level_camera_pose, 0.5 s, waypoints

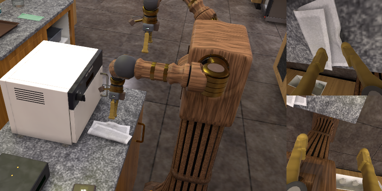R 69 633 1293, 0 100 0, 19 0 98, 100. L -76 942 1130, -8 92 -39, 19 39 90, 30. Camera 1007, 5 58 81, 100 -8 0
R517658573500600500519500598100 L481736532492592461519539590030

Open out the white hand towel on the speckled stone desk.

L481734525500600500528499596030
